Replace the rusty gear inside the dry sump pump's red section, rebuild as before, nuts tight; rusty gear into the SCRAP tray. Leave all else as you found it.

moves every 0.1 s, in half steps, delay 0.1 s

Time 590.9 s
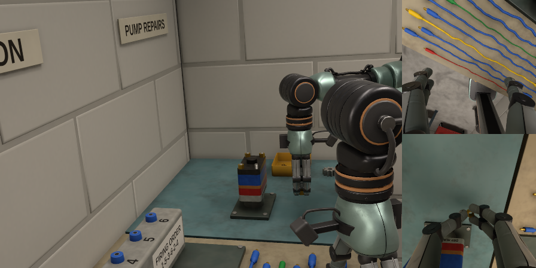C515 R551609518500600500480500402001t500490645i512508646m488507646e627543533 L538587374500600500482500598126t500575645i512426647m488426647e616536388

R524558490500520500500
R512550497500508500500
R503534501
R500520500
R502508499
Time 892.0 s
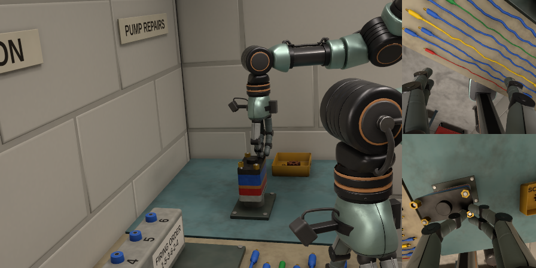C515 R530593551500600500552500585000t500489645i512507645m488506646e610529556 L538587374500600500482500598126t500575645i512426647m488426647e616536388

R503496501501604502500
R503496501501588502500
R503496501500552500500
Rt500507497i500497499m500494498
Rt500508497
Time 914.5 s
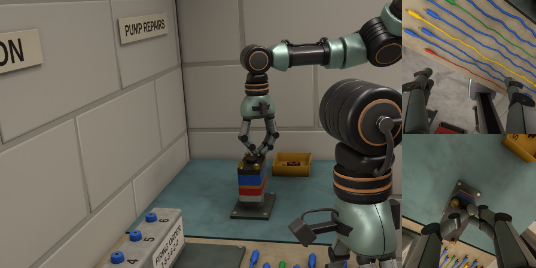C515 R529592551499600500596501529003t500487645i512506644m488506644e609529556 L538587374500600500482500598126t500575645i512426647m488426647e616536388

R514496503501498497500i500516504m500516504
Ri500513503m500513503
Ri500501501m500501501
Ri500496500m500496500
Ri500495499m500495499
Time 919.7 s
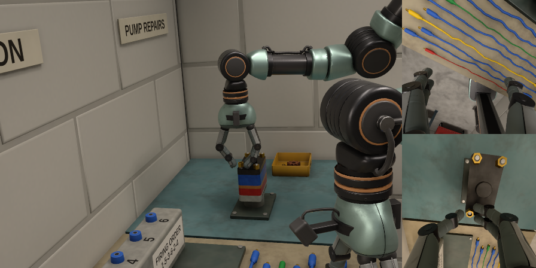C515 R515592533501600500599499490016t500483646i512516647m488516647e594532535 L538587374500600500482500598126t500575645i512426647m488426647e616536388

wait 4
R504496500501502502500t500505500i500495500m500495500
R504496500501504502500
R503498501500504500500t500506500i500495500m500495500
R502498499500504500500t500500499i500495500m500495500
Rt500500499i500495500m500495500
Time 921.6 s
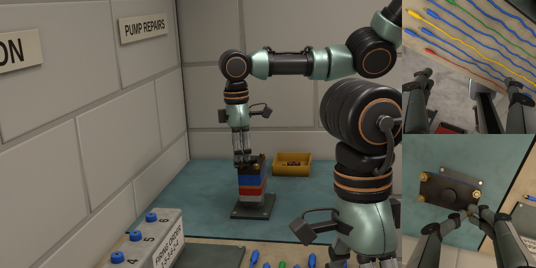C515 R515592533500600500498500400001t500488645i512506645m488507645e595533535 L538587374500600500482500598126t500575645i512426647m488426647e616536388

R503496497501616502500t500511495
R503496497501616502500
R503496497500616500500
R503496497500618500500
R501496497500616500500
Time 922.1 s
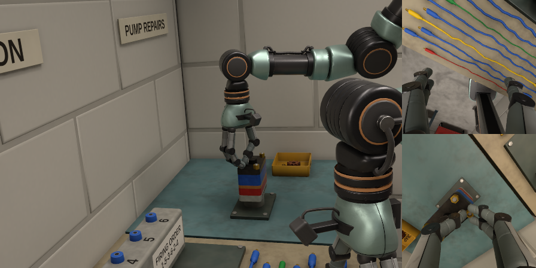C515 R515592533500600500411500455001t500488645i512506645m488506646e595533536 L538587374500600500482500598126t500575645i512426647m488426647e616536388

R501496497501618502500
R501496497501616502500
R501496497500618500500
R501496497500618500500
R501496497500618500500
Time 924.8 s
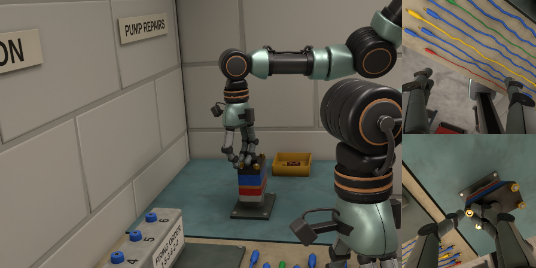C515 R515591532500600500561500580013t500483645i512512646m488512646e595533536 L538587374500600500482500598126t500575645i512426647m488426647e616536388

R502498499500386500500t500501500
R504498498500386500500
R504498500500384500500
R504498500500388500500
R503498501500388500500
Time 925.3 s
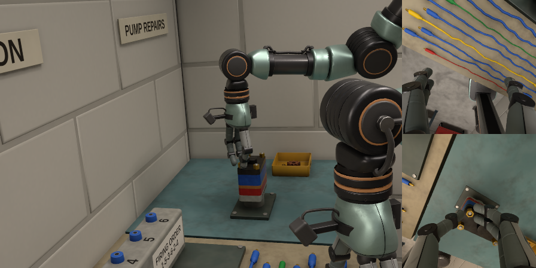C515 R515592532500600500460500592016t500483645i512516646m488516646e595533535 L538587374500600500482500598126t500575645i512426647m488426647e616536388

R502496499500386500500
R502496499500384500500
R503498501500386500500
R503498501500386500500
R503498501500386500500
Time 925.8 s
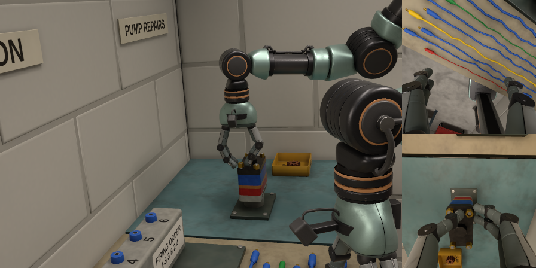C515 R515592533500600500400500499016t500483645i512516646m488516646e595533536 L538587374500600500482500598126t500575645i512426647m488426647e616536388

R502498499500386500500
R502498499500386500500
R502496499500388500500
R503496501500384500500
R503498501500386500500
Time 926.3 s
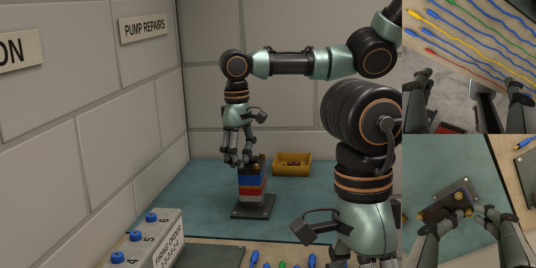C515 R515592533500600500442500418016t500483645i512516646m488516646e595533536 L538587374500600500482500598126t500575645i512426647m488426647e616536388

R502498499500386500500
R502498499500388500500
R502496499500388500500
R502498499500398500500
R502498499500414500500
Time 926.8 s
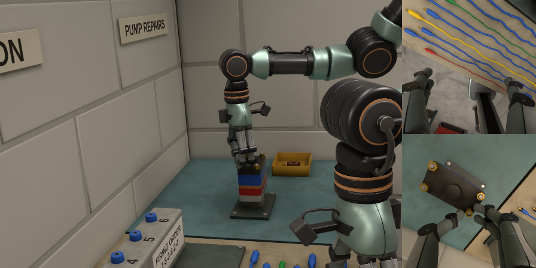C515 R515592533500600500543500410016t500483645i512516646m488516646e595533536 L538587374500600500482500598126t500575645i512426647m488426647e616536388

R502500499500442500500
R502500499500468500500
hold
hold
hold
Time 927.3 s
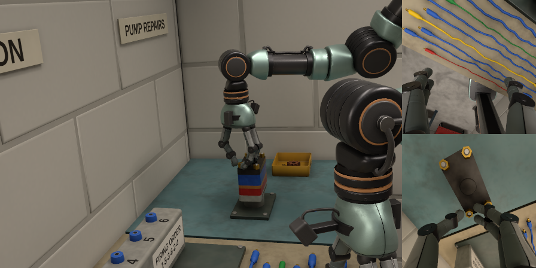C515 R515592533500600500579500439016t500483645i512516646m488516646e595533535 L538587374500600500482500598126t500575645i512426647m488426647e616536388

R502498499500496500500t500505500i500496500m500496500
R502498499500492500500
Rt500505500i500496500m500496500
R504498498501500502500t500499500i500495500m500496500
R504498498500504500500t500499500m500496500
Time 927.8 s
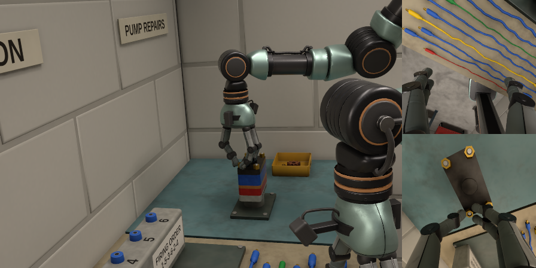C515 R515592533500600500581500442009t500487646i512513646m488513646e595532535 L538587374500600500482500598126t500575645i512426647m488426647e616536388

R504498498500510500500i500495500m500496500
R502496499500538500500i500495500m500496500
R502498499500570500500i500495500m500496500
R502498499500594500500t500501500i500499500m500498500
R502498499501610502500t500505498i500498499m500498499
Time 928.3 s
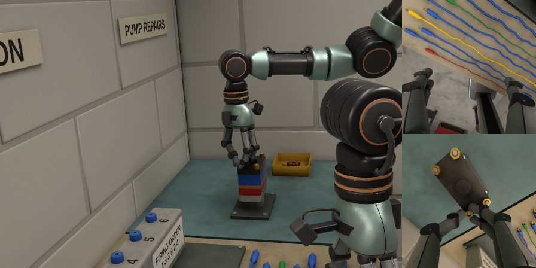C515 R515592533500600500562500421005t500485646i512507647m488508647e595533535 L538587374500600500482500598126t500575645i512426647m488426647e616536388

R502498499501614502500t500509497i500496498m500496498
R504498498500616500500t500512495i500492496m500493496
R504498498500618500500t500512495i500492496m500492496
R504496498500618500500i500492496
R504496498500616500500t500512495m500492497
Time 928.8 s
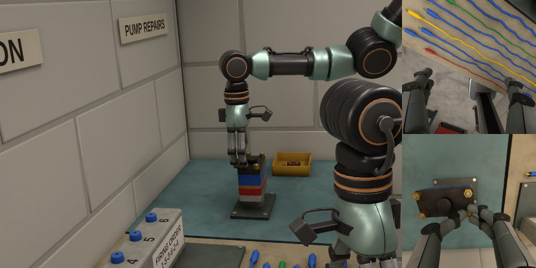C515 R515592533500600500462500407001t500488645i512505646m488506646e595533535 L538587374500600500482500598126t500575645i512426647m488426647e616536388

R504496498500616500500i500493497
R503496497500618500500
R501496497501616502500
R501496497501616502500
R501496497500614500500
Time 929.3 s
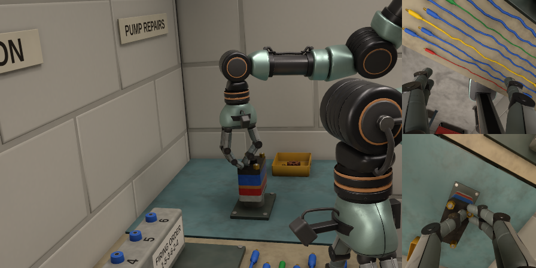C515 R515592533500600500400500491000t500488645i512505646m488506646e595533535 L538587374500600500482500598126t500575645i512426647m488426647e616536388

R501496497500614500500
R501496497500616500500
R502496499500614500500m500491496
R502496499500616500500t500510496i500494498
R502496499500618500500t500511495i500493497
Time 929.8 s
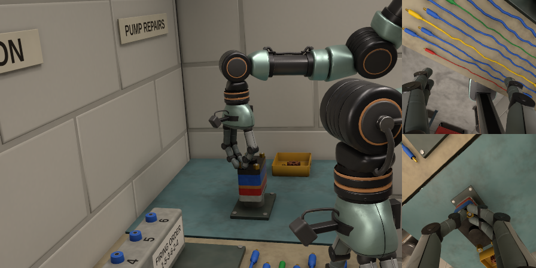C515 R515592532500600500444500583000t500488645i512505646m488507646e595533535 L538587374500600500482500598126t500575645i512426647m488426647e616536388

R502496499501618502500
R502498499503618501500t500512495i500492497m500490496
R502498499500618500500
R502496499500616500500
R502496499500612500500
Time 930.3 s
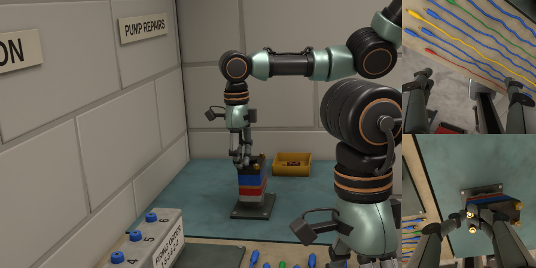C515 R515592532500600500547500588000t500488645i512505646m488507646e595533535 L538587374500600500482500598126t500575645i512426647m488426647e616536388

R504498498500604500500
R504498498500590500500t500508497i500495498m500493497
R504496498500554500500
Rt500509496m500492496
hold
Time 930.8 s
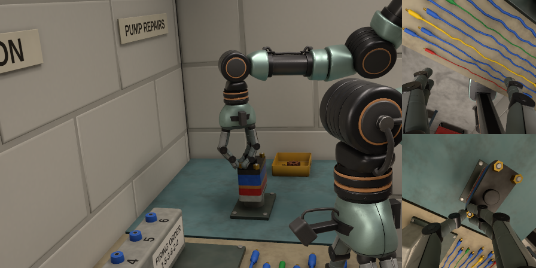C515 R515592533500600500597500525001t500488645i512505646m488506646e595533535 L538587374500600500482500598126t500575645i512426647m488426647e616536388

Rt500511495i500494497
Rt500506497i500497498m500495497
Rt500502499i500499499m500498499
R504494498500492500500t500499500i500501500m500501500
R504492498500462500500t500498500i500502500m500502500
R504492498500430500500t500497500i500503500m500503500
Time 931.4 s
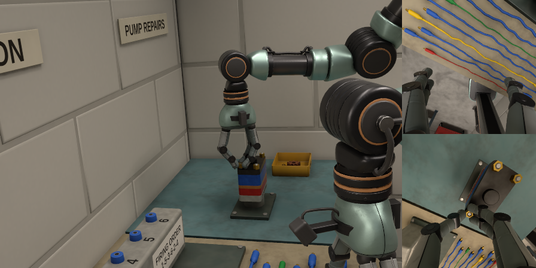C515 R515592533500600500595500530004t500486646i512506646m488508646e595533535 L538587374500600500482500598126t500575645i512426647m488426647e616536388

R503494497500406500500t500496500i500504500m500504500
R504496498500392500500t500495500i500509500m500508500
R502496499500388500500t500498500i500509500
R502498499500386500500t500501500i500506500m500504501
R502498499498384501500i500501500
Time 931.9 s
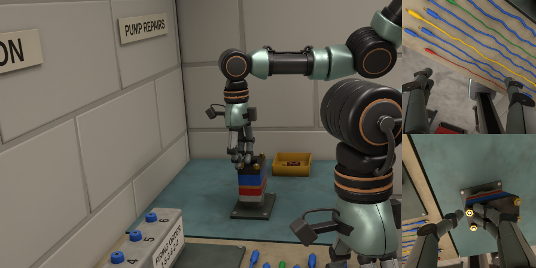C515 R515591532500600500533500594017t500481646i512516647m488515646e595533535 L538587374500600500482500598126t500575645i512426647m488426647e616536388

R504498500498388501500t500501500
R504498500500386500500
R504498500500384500500
R502498499500384500500
R503496501500386500500
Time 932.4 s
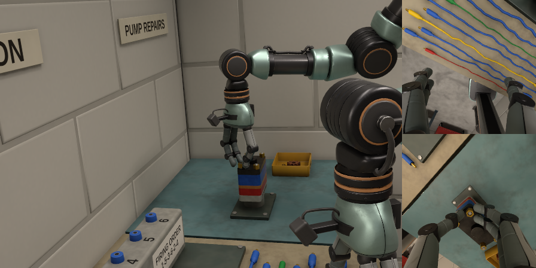C515 R515592532500600500434500575016t500483646i512516646m488516647e595533535 L538587374500600500482500598126t500575645i512426647m488426647e616536388

R502496499500386500500
R503498501500384500500
R503498501500386500500
R503498501500388500500
R502498499500386500500
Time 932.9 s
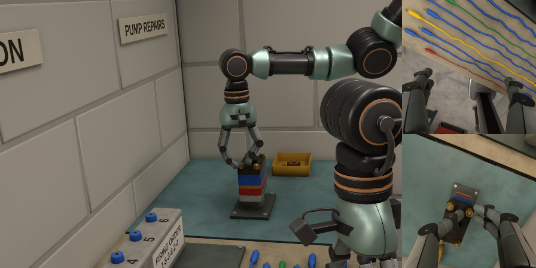C515 R515592533500600500402500479016t500483646i512516646m488516647e595533536 L538587374500600500482500598126t500575645i512426647m488426647e616536388

R502498499500384500500
R502498499500384500500
R502496499500386500500
R503496501500388500500
R503498501500384500500
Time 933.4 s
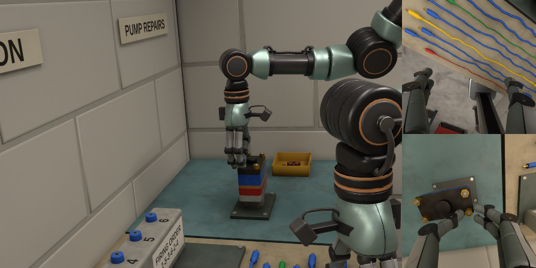C515 R515592533500600500471500404016t500483646i512516646m488516647e595533536 L538587374500600500482500598126t500575645i512426647m488426647e616536388

R502498499500386500500
R502498499500388500500
R501498497500398500500
R502498499500414500500
R502500499500442500500
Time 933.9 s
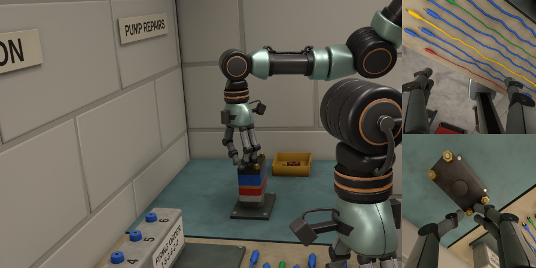C515 R515592533500600500565500424016t500483646i512516646m488516647e595533536 L538587374500600500482500598126t500575645i512426647m488426647e616536388

R502502499500470500500
R502502499500488500500
R502498499
hold
hold
Rt500505500i500496500m500495500
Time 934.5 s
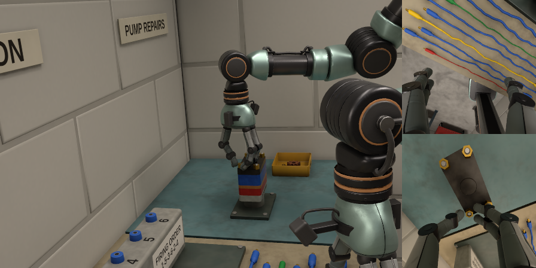C515 R515592533500600500579500439016t500483646i512516646m488516647e595533535 L538587374500600500482500598126t500575645i512426647m488426647e616536388

Ri500495500m500494500
R502498499500502500500t500505500i500495500m500494500
Rt500501500i500495500m500494500
R504498498500504500500i500495500m500494499
R504498498500510500500i500495500m500495499
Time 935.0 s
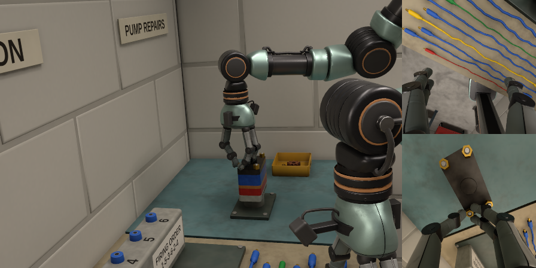C515 R515592533500600500579500438006t500487646i512510647m488509647e595532535 L538587374500600500482500598126t500575645i512426647m488426647e616536388

R504498498500538500500t500504498i500499499m500498499
R504498500500570500500t500510496i500497498m500496498
R504498500500596500500t500514494i500494496m500493496
R504498498500608500500
R504496498500614500500t500513494i500493497m500492496
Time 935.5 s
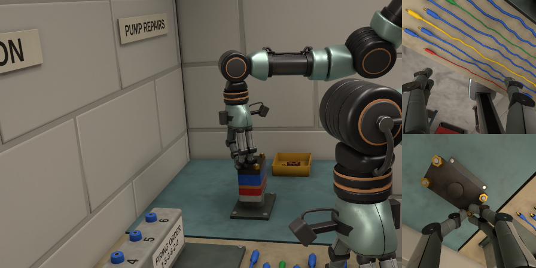C515 R515593533500600500533500406001t500488645i512507645m488506646e595533536 L538587374500600500482500598126t500575645i512426647m488426647e616536388

R506496498500616500500
R505496496500616500500
R504496494500616500500m500495498
R504496494500618500500
R502496495501616502500
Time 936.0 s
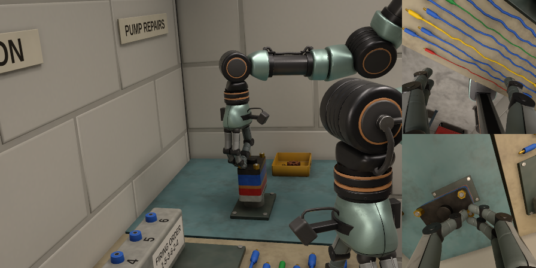C515 R515593533500600500433500426000t500490645i512507645m488502644e595533536 L538587374500600500482500598126t500575645i512426647m488426647e616536388

R501496493501616502500
R499496494500616500500
R499496494500614500500
R498496496501616502500
R498496496501614502500
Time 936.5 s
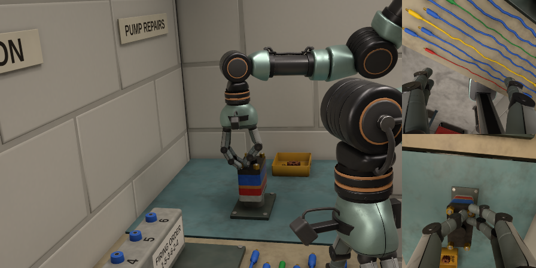C515 R516593533501600500403501524000t500490645i512507645m488502644e595533535 L538587374500600500482500598126t500575645i512426647m488426647e616536388

R498496496501616502500
R497496499500616500500
R497496499500616500500
R498496501501618502500
R498496501501616502500
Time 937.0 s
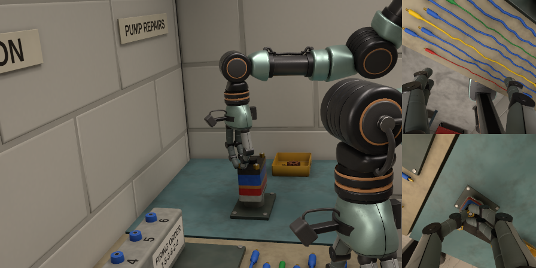C515 R515593532501600500474500597000t500490645i512507645m488502644e595533535 L538587374500600500482500598126t500575645i512426647m488426647e616536388

R499496503501616502500
R501496502500618500500
R501496502500616500500
R502496504500612500500
R503496503502602499500
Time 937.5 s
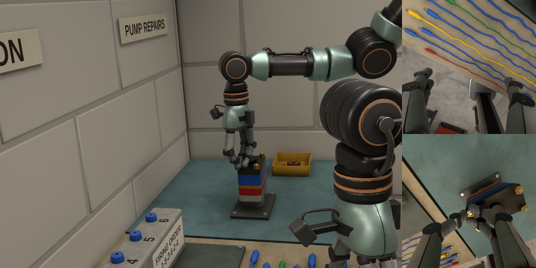C515 R515593532500600499572500569000t500490645i512507645m488502644e595533535 L538587374500600500482500598126t500575645i512426647m488426647e616536388

R503496503502588499500
R505496502500552500500
hold
hold
R506498499
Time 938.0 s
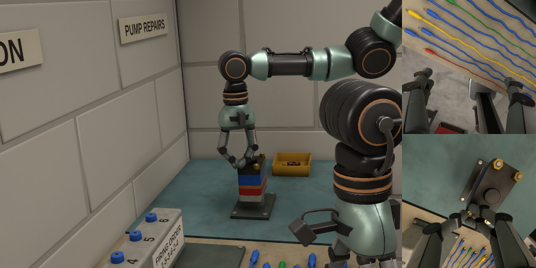C515 R514593532500600500597500523000t500490645i512507646m488498643e595533535 L538587374500600500482500598126t500575645i512426647m488426647e616536388

R506498499t500511495i500493497
R506496499t500507497i500496498m500505502
R506494499500492500500t500499499i500503500m500513504
R508492499500462500500t500493501i500508501m500518505
R508492499502428499500t500493501i500508501m500519505
R507494501502404499500t500494501i500507501m500520505
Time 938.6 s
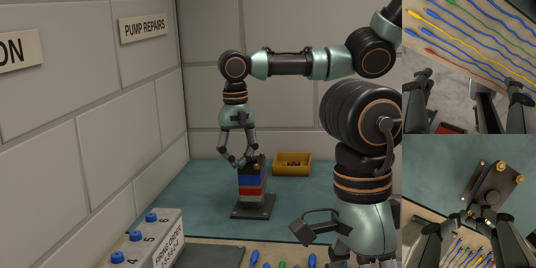C515 R514592532500600499594500534001t500488644i512511646m488501643e595533535 L538587374500600500482500598126t500575645i512426647m488426647e616536388

R504498500500390500500i500503500
R502498499500386500500t500499500m500503500
R502498499500386500500i500499500m500498500
R502498499500386500500
R504498498500388500500m500498500
